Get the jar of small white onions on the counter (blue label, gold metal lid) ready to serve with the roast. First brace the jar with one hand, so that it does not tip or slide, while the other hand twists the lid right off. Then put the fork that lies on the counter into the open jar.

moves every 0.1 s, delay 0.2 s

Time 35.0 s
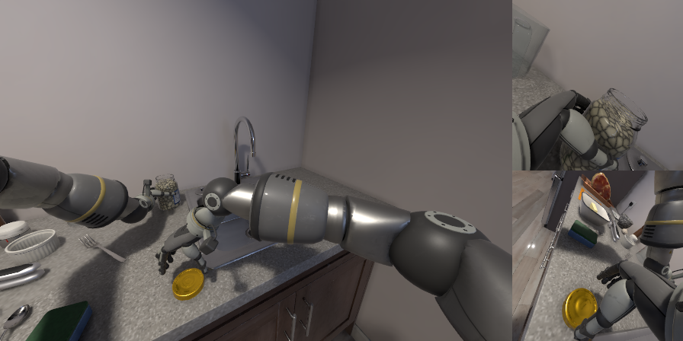C520 R459580314500600500400500504080t512491604i517585605m503586606r489583603l477581590e554539284 L408579401543525587590497456077t509508603i516417606m502419605r489420602l477420590e401519294

R501499499 L500498499
hold
R502498499500500501500 L500500499t504471502i500513502m501510499r500505501
R508491496500500505500e515497498 Lt501491502i500504501m500503500r500502500
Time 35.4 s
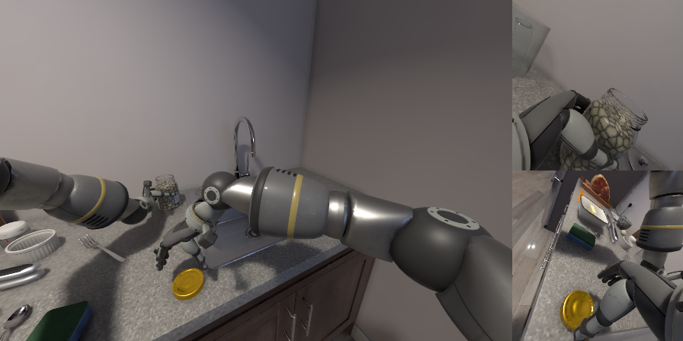C520 R460579314500600500400500504080t512491604i517587605m503587606r489588602l477586587e554538285 L407579401543525587590497456077t509508603i516417606m503419605r489420602l477420590e401519294

R516482492501500509500 Lt499500500i500499500m500499500r500499500
R523475490501500512500 Lt500500501l500499500
R527472488500500514500 L500500498t501500501i500499500m500499500r500499500l500499499
R533470486500500517500 L497499492i500499500m500499500r500499500l500498499
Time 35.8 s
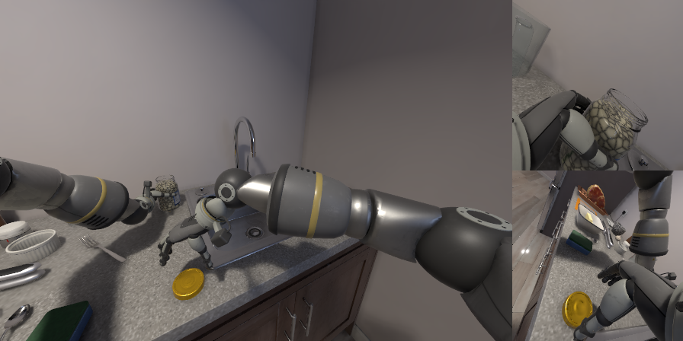C520 R465572312488599501401488504080t512491604i517587605m503587606r489588602l476586587e566538283 L407579402543525587590497457080t507511602i516416606m502418605r488419602l477420590e402520295

R538469484500500519500 L493497485t502500500i500497499m500497500r500497500l500496498
R542471484501500519500e551520473 L489495478t502505498i500492496m500491499r500491500l500494497
R543475485501500519500e547523469 L486493473500500500500t503508497i501488494m501488497r501486497l500490494
R542480486500500518500e540528468 L484490469t502509496i501485492m501487495r501486494l499487492
